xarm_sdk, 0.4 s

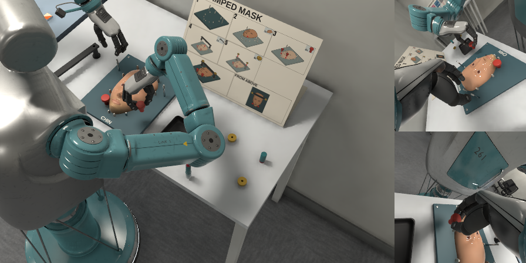R 341 -77 95, 0 -1 -100, -86 51 -1, 18, tips 15 30 124, 25 64 126, 7 62 125. L 400 131 133, 0 0 -100, -26 97 0, 38, tips 15 -20 125, 24 -73 125, 6 -73 125. Base. Camera -87 -738 1154, 38 38 -84, 72 -70 2
right.set_servo_cartesian([341.3, -76.7, 95.0, -179.7, -0.2, -120.5])
right.set_gripper_position(159)
right.move_thumb(15.4, 30.0, 124.0)
right.move_index(25.0, 64.1, 125.5)
right.move_middle(6.6, 61.7, 125.0)
left.set_servo_cartesian([400.2, 130.6, 133.2, -180.0, -0.2, -164.8])
left.set_gripper_position(333)
left.move_thumb(14.8, -20.5, 124.5)
left.move_index(24.0, -73.1, 125.5)
left.move_middle(6.5, -73.0, 125.5)
base.move(0.0, 0.0, 0.0)

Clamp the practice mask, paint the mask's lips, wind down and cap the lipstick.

right.set_servo_cartesian([310.8, -32.2, 72.1, -180.1, 0.3, -105.6])
right.set_gripper_position(29)
right.move_thumb(19.4, 57.0, 114.0)
right.move_index(21.0, 48.1, 120.5)
right.move_middle(5.8, 49.2, 119.2)
left.set_servo_cartesian([400.1, 130.8, 132.8, -179.9, -0.3, -164.8])
left.set_gripper_position(336)
left.move_thumb(15.0, -20.3, 124.5)
left.move_index(23.2, -73.7, 126.0)
left.move_middle(6.5, -73.1, 125.5)
